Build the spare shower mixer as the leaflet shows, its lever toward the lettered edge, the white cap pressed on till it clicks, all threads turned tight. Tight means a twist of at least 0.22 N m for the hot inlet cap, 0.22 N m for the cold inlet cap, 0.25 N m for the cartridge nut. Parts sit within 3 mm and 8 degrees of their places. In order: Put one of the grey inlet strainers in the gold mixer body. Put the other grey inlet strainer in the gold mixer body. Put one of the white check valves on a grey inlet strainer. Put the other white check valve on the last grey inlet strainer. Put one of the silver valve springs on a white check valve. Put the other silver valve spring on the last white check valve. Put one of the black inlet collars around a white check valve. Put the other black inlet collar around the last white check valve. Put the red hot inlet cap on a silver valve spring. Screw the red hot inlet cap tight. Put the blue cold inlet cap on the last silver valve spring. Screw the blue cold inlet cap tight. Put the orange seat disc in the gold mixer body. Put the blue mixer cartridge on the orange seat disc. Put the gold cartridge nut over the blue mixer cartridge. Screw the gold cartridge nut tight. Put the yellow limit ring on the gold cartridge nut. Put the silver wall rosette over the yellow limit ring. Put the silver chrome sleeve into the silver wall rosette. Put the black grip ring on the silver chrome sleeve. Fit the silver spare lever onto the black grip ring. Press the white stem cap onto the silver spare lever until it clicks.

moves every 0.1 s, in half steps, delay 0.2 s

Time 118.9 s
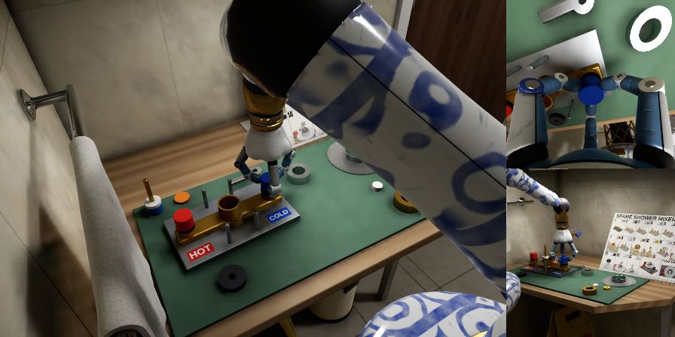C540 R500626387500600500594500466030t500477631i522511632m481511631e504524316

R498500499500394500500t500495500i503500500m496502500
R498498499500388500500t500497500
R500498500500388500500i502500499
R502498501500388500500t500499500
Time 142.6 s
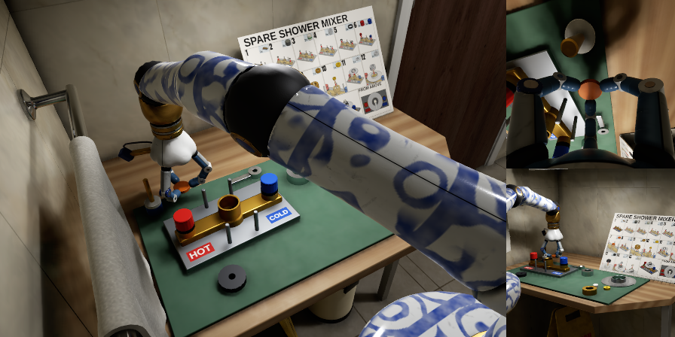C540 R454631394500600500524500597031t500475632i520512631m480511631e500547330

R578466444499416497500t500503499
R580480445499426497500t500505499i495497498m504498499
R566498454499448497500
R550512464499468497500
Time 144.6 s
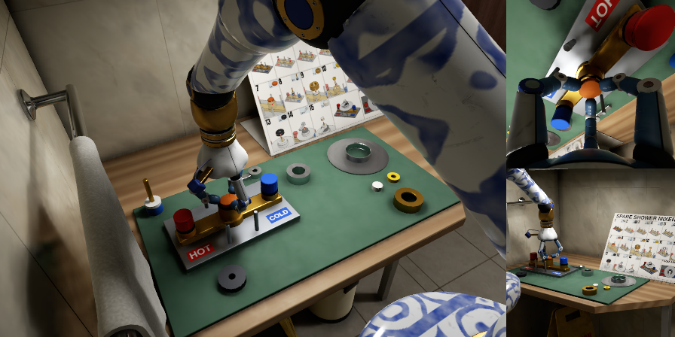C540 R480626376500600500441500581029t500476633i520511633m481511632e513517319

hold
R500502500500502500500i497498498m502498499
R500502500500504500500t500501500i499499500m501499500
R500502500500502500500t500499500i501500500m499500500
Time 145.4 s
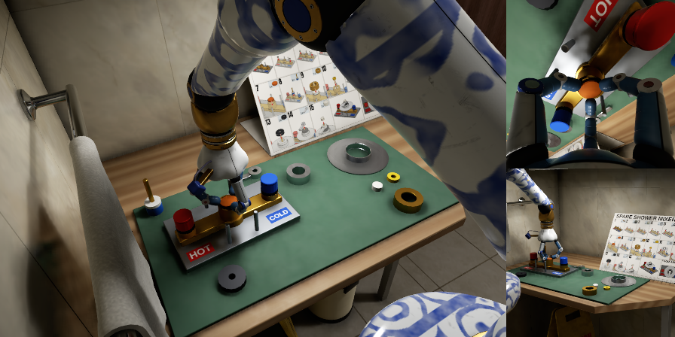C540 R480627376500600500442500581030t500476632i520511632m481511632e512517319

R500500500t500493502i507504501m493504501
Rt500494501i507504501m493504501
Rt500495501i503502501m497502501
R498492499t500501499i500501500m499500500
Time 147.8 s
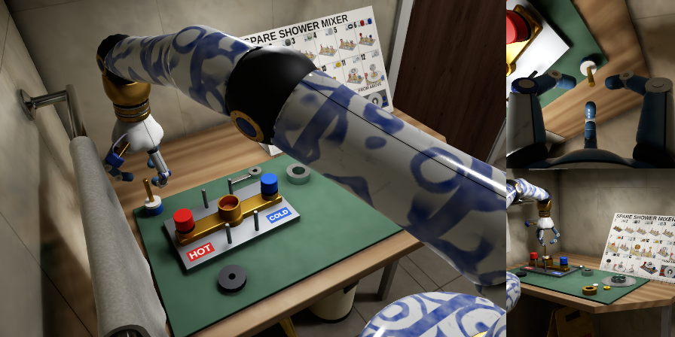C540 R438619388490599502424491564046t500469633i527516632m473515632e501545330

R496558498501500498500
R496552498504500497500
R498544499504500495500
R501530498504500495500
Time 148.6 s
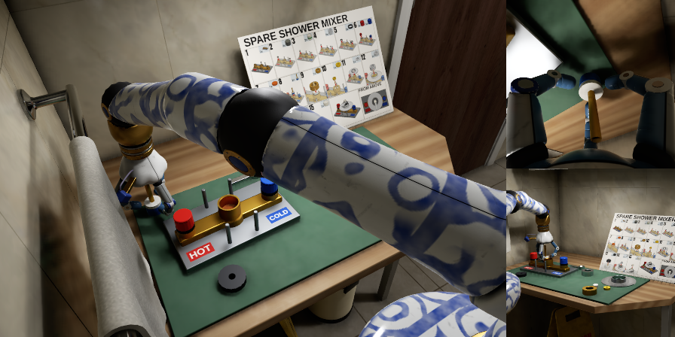C540 R437637388495600504424493564046t500468633i527516632m473515632e498556330

Rt500505499i496497500m505498500
Rt500510499i491495500m509495500
Rt500501500i499499500m502499500
Rt500503499i495497498m505497498
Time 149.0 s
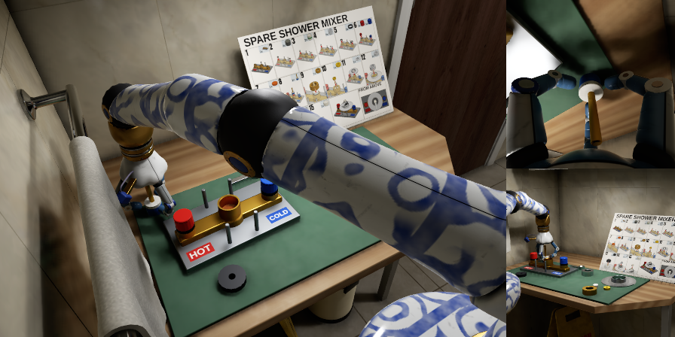C540 R437637388494600504424493564042t500470632i525515632m475515632e498556330

Rt500503500i500499500m499500500
Rt500504500i500500501
Rt500504501i501501501
Rt500499500i497499499m503499499
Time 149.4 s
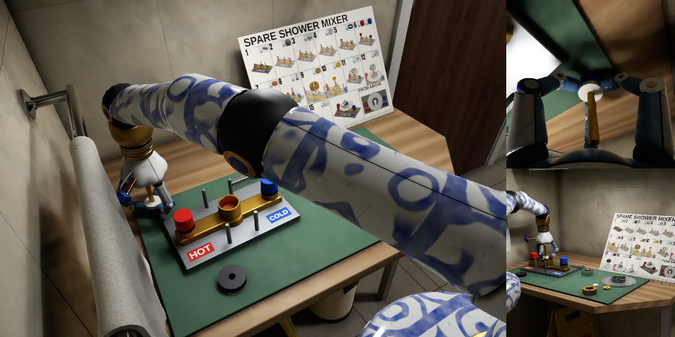C540 R437637388494600504424493564034t500475632i522512632m479512632e498556330

Rt500501498i494497496m506497497
Rt500504497i491495495m509495495
Rm507496496
Ri494496497
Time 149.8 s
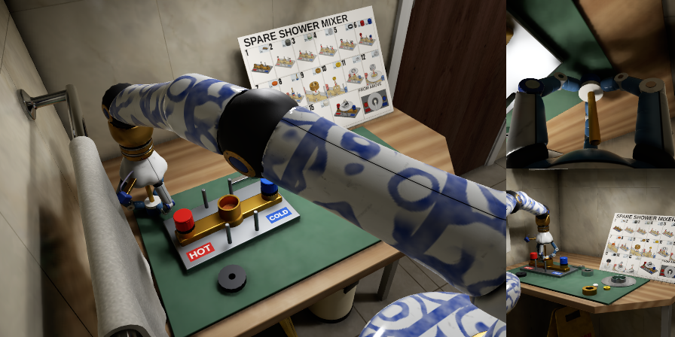C540 R437637388494600504424493564032t500476632i521512632m479512632e498556330

hold
Rm506497497
hold
R500494500
R500488500
R505474498497498501500
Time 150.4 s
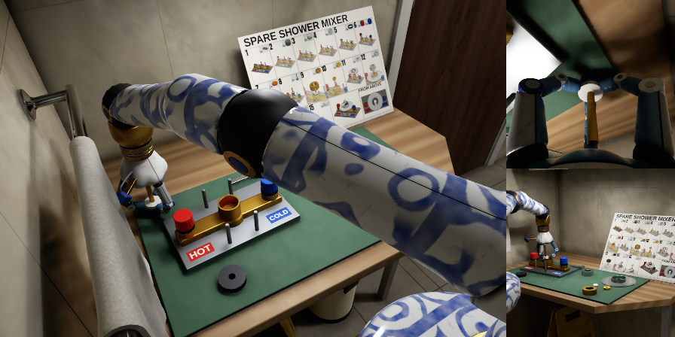C540 R437637388494600504424493564031t500477632i520511631m480511631e498556330

R513456495497496501500
R532442493500488500500
R553438486501478498500
R569444480502472496500
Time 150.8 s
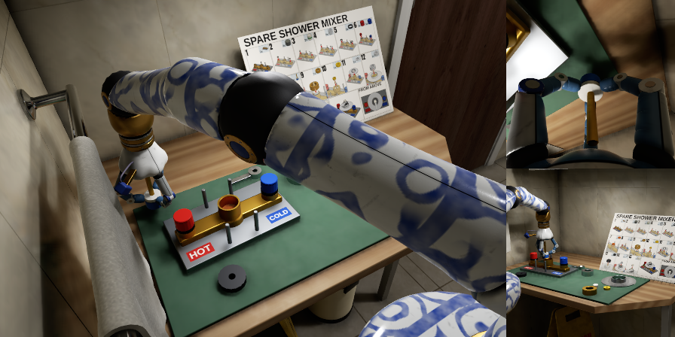C540 R439630387494600503422493562031t500477632i520511631m480511631e499551330

R575456478502468496500
R575466478500466496500e536424475
R577472479499466497500
R581478479499466497500
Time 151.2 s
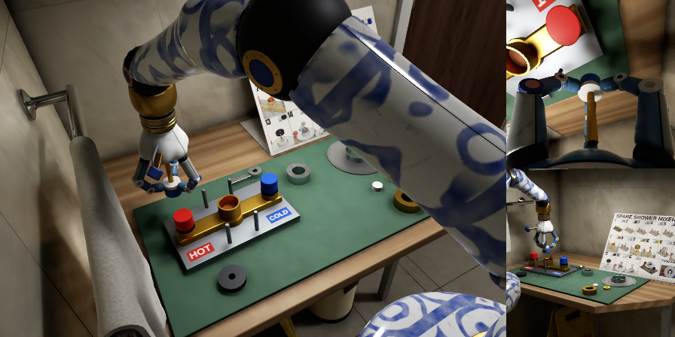C540 R453620383494600503411493544031t500477632i520511631m480511631e506529324

R588480478499468497500t500505497i495496498m505496498
R583490480499474497500
R569504482499482497500
R545516489
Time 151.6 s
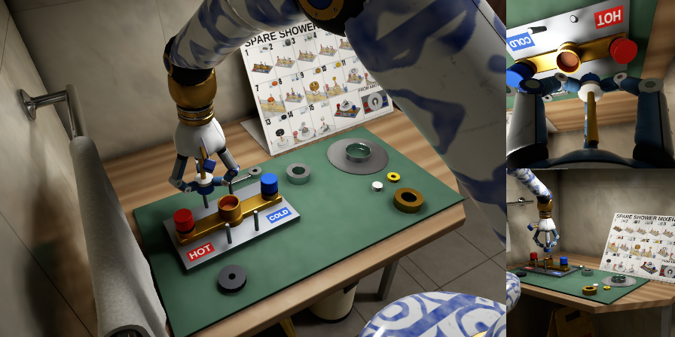C540 R471615378494600502403493522031t500477632i521511632m480511631e516515320

R523520493499496497500
R510518498
hold
hold
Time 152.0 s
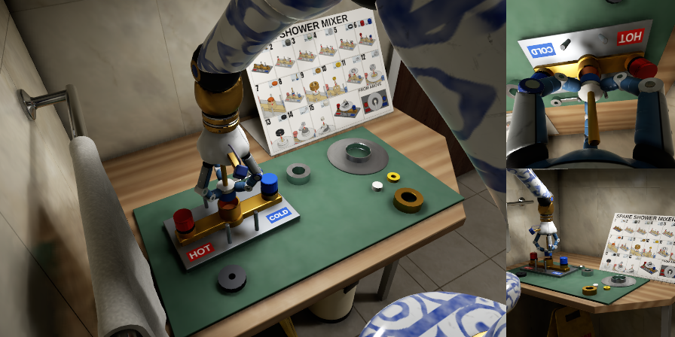C540 R480619376495600501401495515031t500477632i521511632m480511632e521510320

hold
R500502500
R500506500
R499508502
R499510502
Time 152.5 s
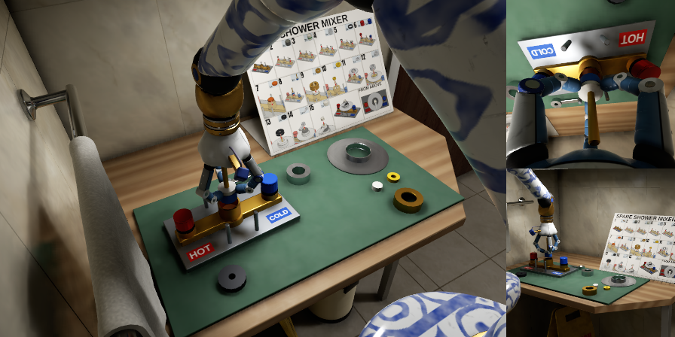C540 R480620376495600501401495515031t500477632i521511632m480511632e521511320

R500510500
R500510500
R500510500
R498510499
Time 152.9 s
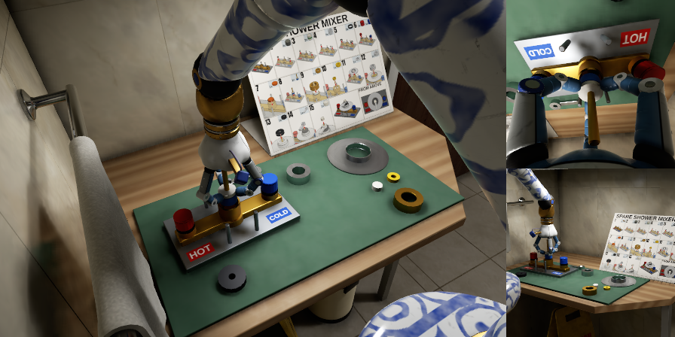C540 R480622376495600501401495515031t500477632i521511632m480511632e520512321

R500510500
R499512502
R500510500
R500508500
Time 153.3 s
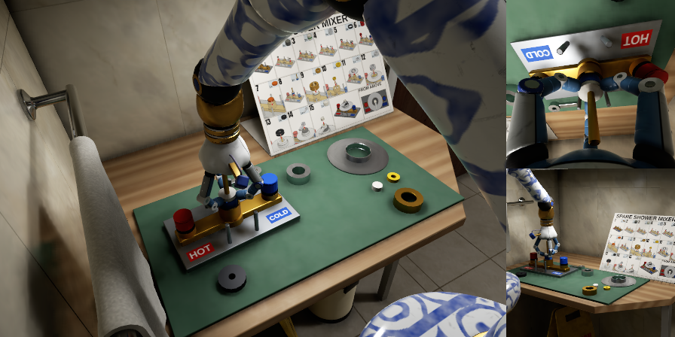C540 R480624376495600501401495515031t500477632i521511632m480511632e519513322

R500510500
R500510500
R502506501500502500500t500503498i497498499m502498498
R501502503500504500500t500499500i499500500m501500500
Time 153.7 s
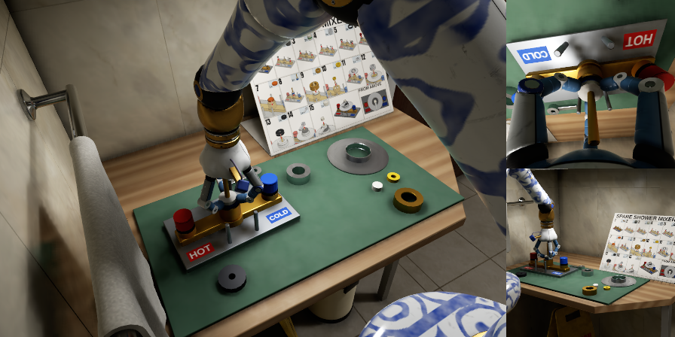C540 R479626376495600501401495515031t500476632i521511632m480511632e519514322

Ri501500500m499500500
R500500500500498500500t500498500i501501500m499501500
Rt500498501i502501500m498501500
Rt500497501i502501500m497501500
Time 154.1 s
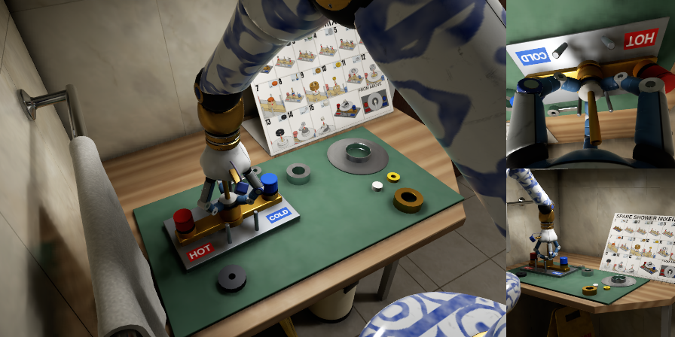C540 R479627376495600501402495517032t500476631i522512632m479511632e518514323

Rt500495501i504502500m496502500
Rt500494501
Rt500495500
Rt500496500i501500500
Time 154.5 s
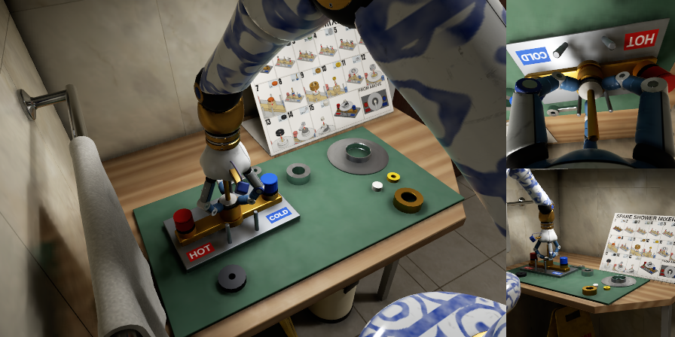C540 R479627376495600501401495516038t500473632i524513632m477512632e518514323

R500492500t500501500
R500478500i500501500m500501500
R500454500
R500428500
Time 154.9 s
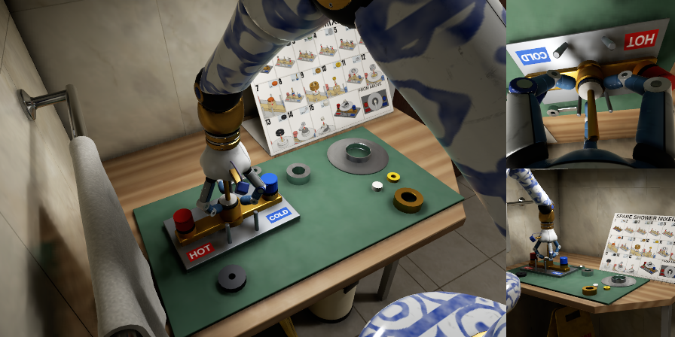C540 R480627376495600501401495516044t500468632i526514632m475514632e519514323

R509420500
R521432501500498500500
R545454504500494500500t500496503i504503504m495503504e530472483
R577474506499490497500t500492508i509505510m490506510
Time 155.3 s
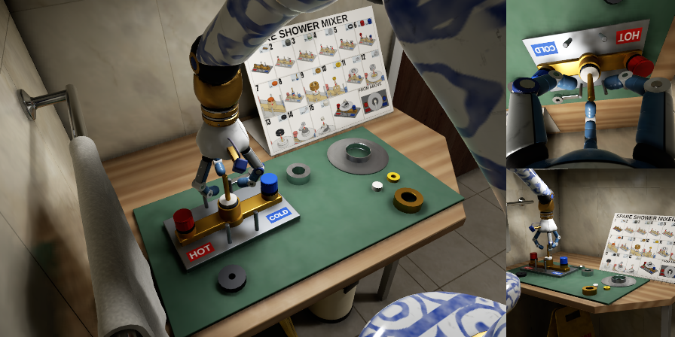C540 R480613376495600501401495516043t500470632i526515632m475514632e523508319

R606494506499484497500t500489511i509505510m491506510
R618512508501478498500t500492508
R623524508502472496500
R623528508500468496500t500497502
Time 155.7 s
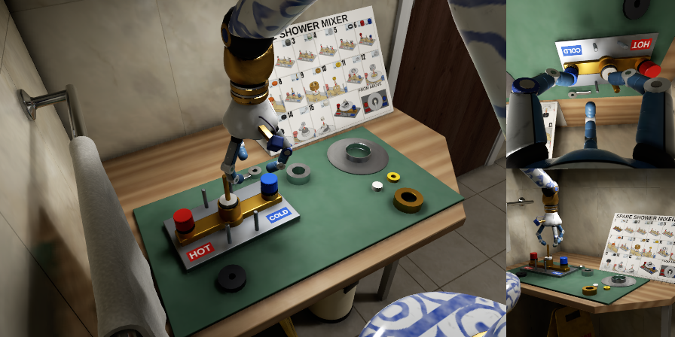C540 R492607377495600501401495510056t500465637i532518639m468518639e532502316

R623530508500464496500t500499500
R624532511500464496500t500500499
R623532508500464496500
R623532508500466496500
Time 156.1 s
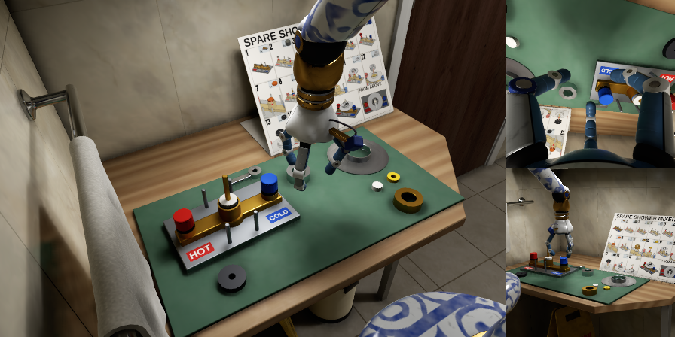C540 R522613379496600501401497485067t500458644i536520643m465521643e543499319

R623532508500468496500e537506524
R621534507500472496500
R613536505502478496500
R601538506501486498500
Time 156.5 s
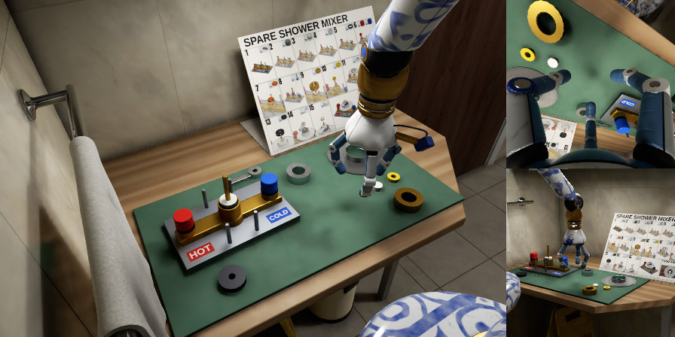C540 R548620381498600500408498460066t500459643i536520643m465521643e552499324

R573536504501492498500
R539532503
R513522500
R502510501
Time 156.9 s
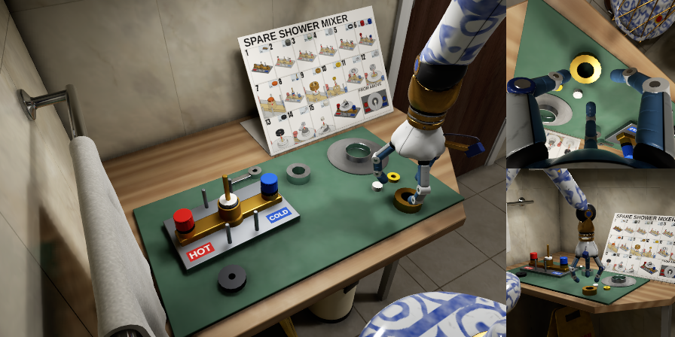C540 R569628382499600500414499449066t500459643i536520643m465521643e561503331

R500502500
hold
hold
R502506501
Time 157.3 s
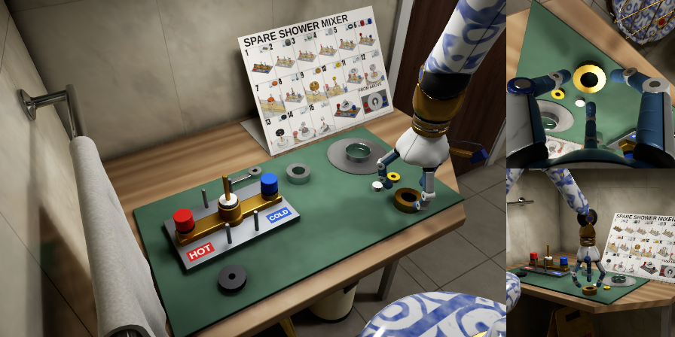C540 R571631382500600500414500449066t500459643i536520643m465521643e562504333

R502516501
R502526501
R502532501
R502528501
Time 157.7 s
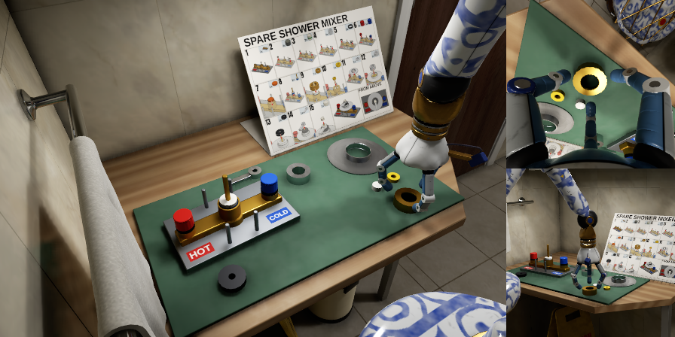C540 R571633382500600500414500449066t500459643i536520643m465521643e562505334

R500518500
R500506500
hold
Rt500502498i497499497m502498497
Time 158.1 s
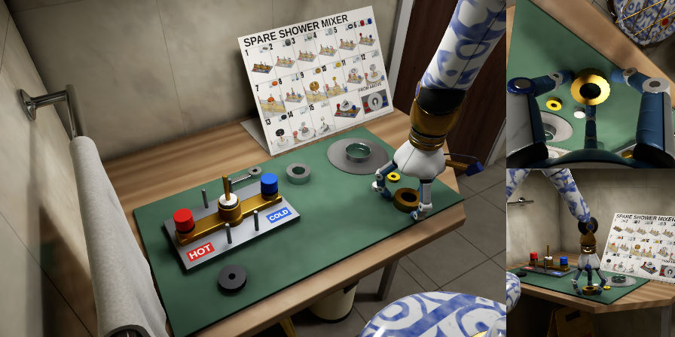C540 R571639382500600500414500449066t500459643i536520643m465521643e563508338

Rt500506493i493496490m507495490
Rt500511491i494497494m506496494
Rt500508497i496497499m504497499
Rt500506500i491495500m508495500
Rt500509499i484491496m515491496
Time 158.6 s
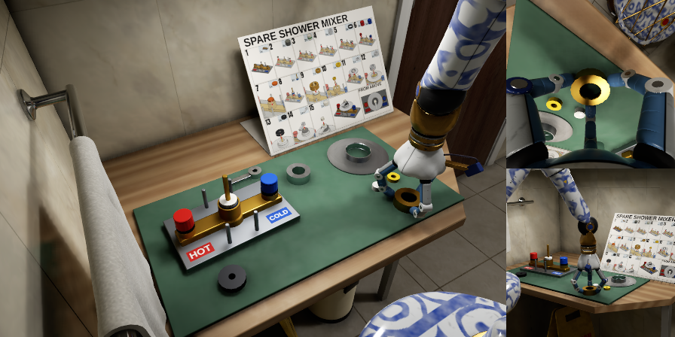C540 R571639382500600500414500449053t500465637i530517636m470517636e563508338

Rt500510497i484491494m516491494
R500502500m515492494
hold
Ri485493494m515493494
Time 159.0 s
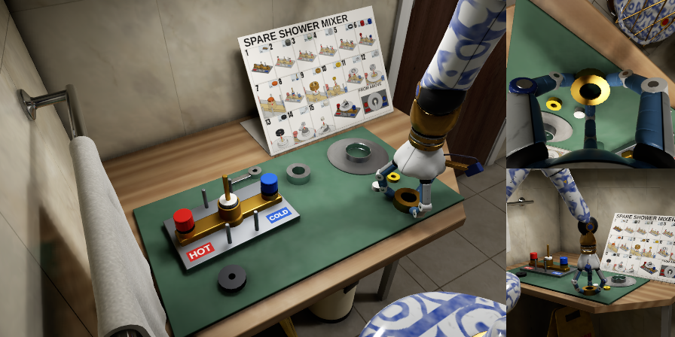C540 R571639382500600500414500449050t500467639i529516638m471516638e563508338

hold
R500498500
R500492500
R496482500
R479468499500498500500
R455458496500492500500
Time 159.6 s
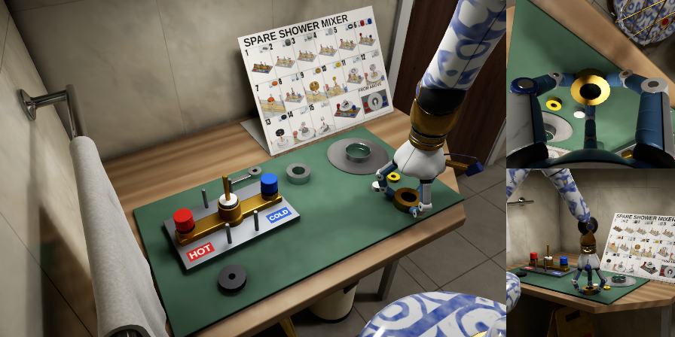C540 R571638382500600500414500449050t500467639i529516638m471516638e563508338

R427454494500482500500
R403452494500472500500
R393456493500460500500e457482466
R388458493498450499500
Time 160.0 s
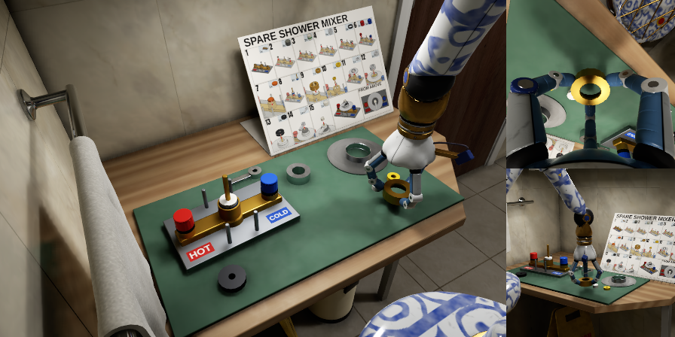C540 R565632382500600500416500446050t500467639i529516638m471516638e559503332

R386458492498444499500
R388458493500438500500
R388458493499434502500
R388458493499434502500
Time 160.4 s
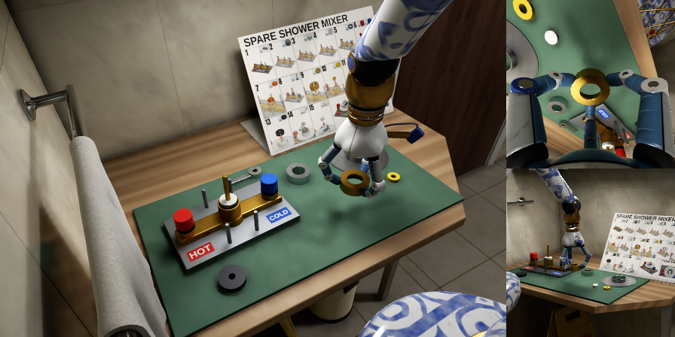C540 R539621380501600500442500419050t500467639i529516638m471516638e550500325

R391458492500436500500
R391458492500440500500
R388458493499446502500t500509497m515494494
R391460492499452502500
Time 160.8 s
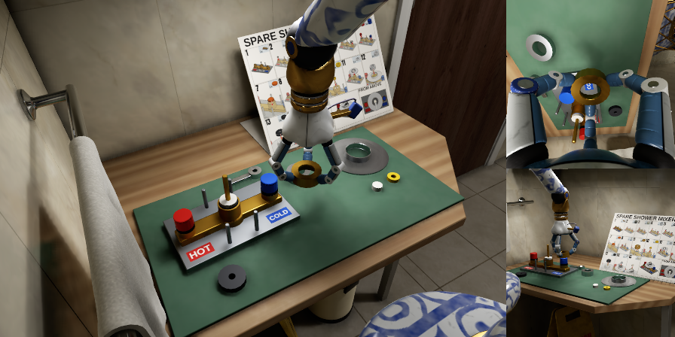C540 R515612378501600500487500401050t500467639i529516638m471516638e546500322

R395464492499462502500
R406470493501474503500
R427486496502486501500
R451504496
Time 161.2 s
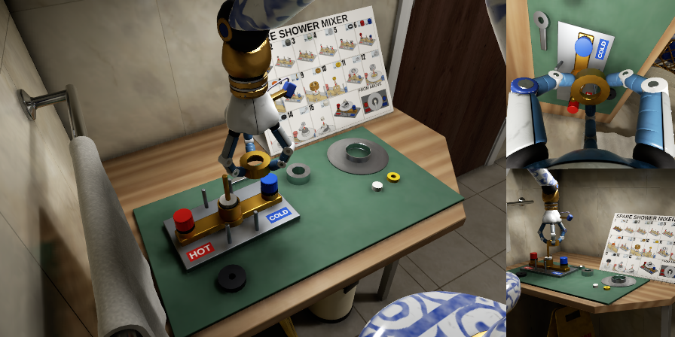C540 R491604377501600500523500403050t500467639i529516638m472516638e539503324

R477530498e477516507
R494548499499500502500e482516509
R500560500
R501562503
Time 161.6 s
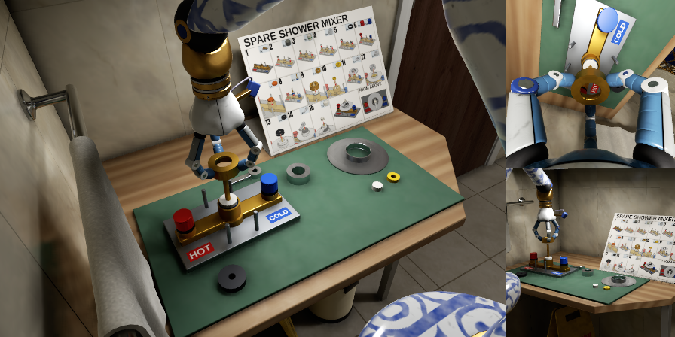C540 R480605376501600500529500404050t500467639i529516638m472516638e532507325

R502550501i484494493m516494493
R501536498
R501516498
R500504500
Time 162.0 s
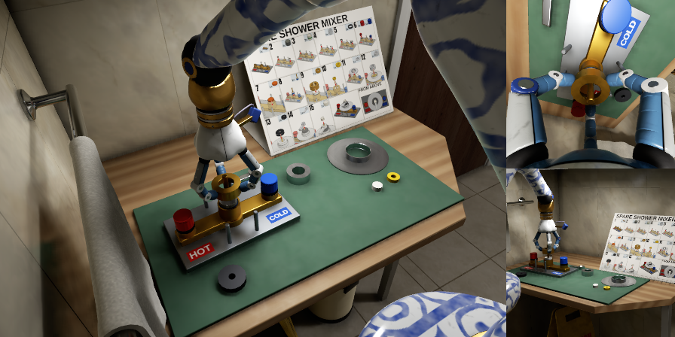C540 R480618376500600500530500404050t500467639i529516638m472516638e529511329

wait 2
R500500500
R500504500
R501508498
R501508498
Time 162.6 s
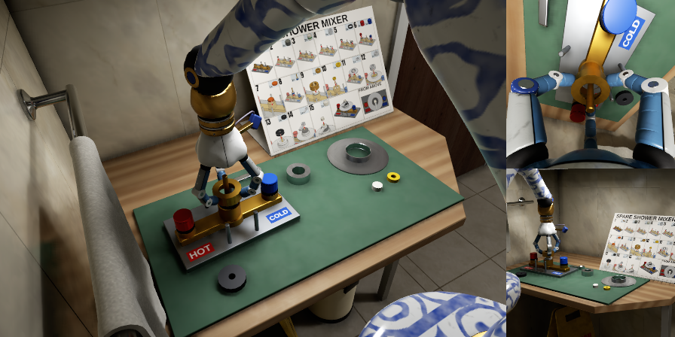C540 R480620376500600500530500404050t500467639i528517638m472516638e529512330

R501508498
R501508498
R501508498
R500508500
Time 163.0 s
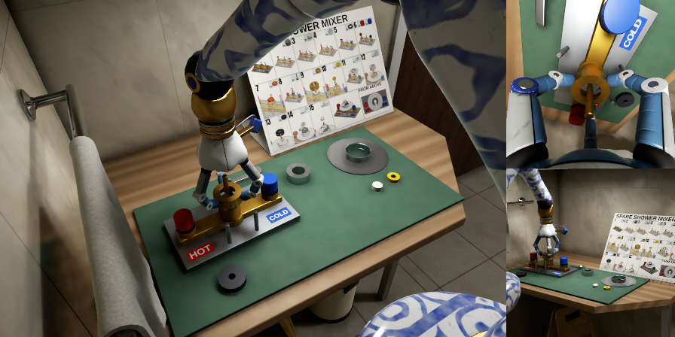C540 R480622376500600500530500404050t500467639i528517638m472516638e528513330

R500508500
R500508500
R500506500
hold
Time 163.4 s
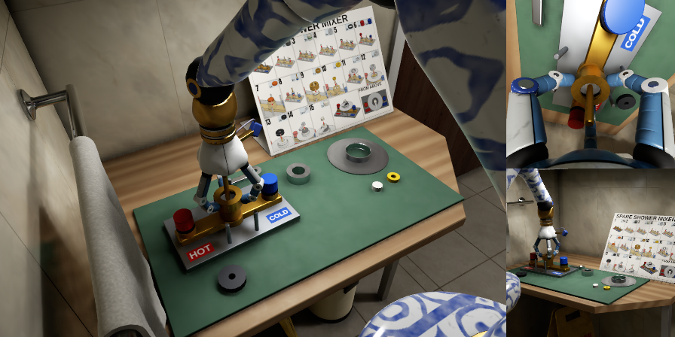C540 R480624376500600500530500404050t500467639i528517638m472516638e528514331

hold
R501502498500526500500
R501502498500558500500i483493493m517494493
R501502498500584500500
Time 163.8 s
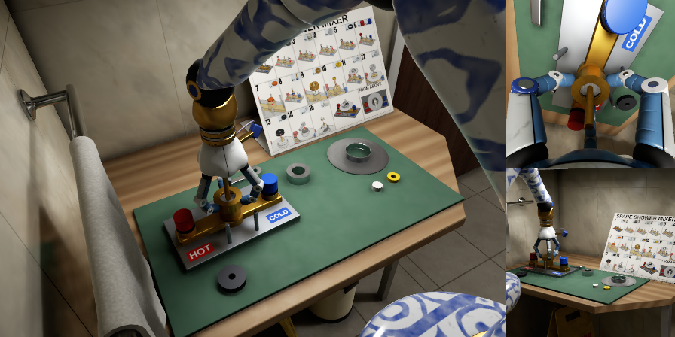C540 R480625376500600500528500404050t500467639i528516638m472516638e527514331

R501502498500602500500
R501502498500612500500e472502475
R501502498499614502500
R501502498499614502500
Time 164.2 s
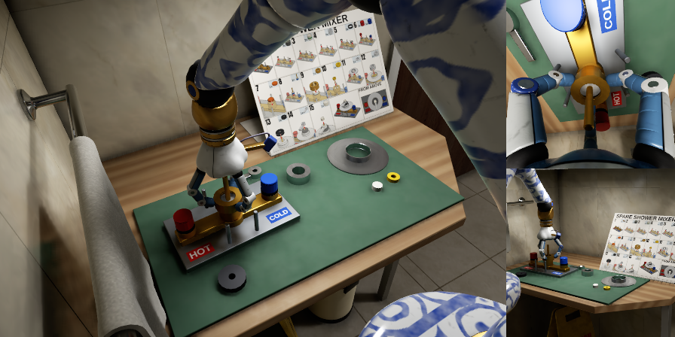C540 R480625376500600500463500407050t500467639i528516638m472516638e524514328

R501502498500612500500
R501502498498612499500e469506476
R501502498498614499500
R501502498500612500500
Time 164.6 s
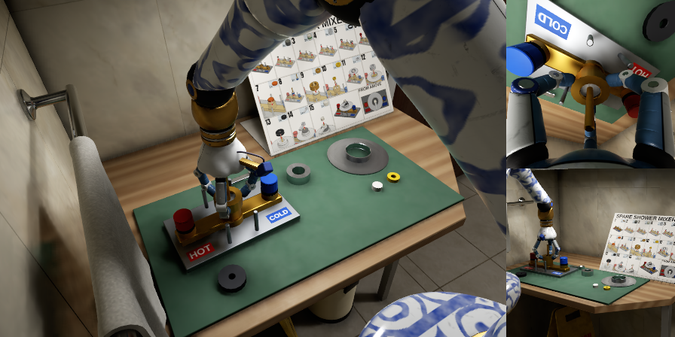C540 R480625376500600500406500465050t500467639i528516638m472516638e519514323

R502502496500612500500
R502504496500614500500
R499504497500614500500e472514475
R499502497499612502500
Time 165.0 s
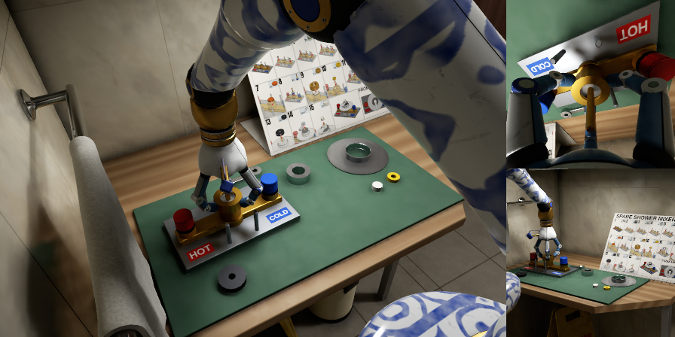C540 R480625376500600500412500547050t500468638i528517638m472517638e514515318

R499502497499612502500
R499504497498612499500e469518476
R499504497498612499500
R500504496500612500500
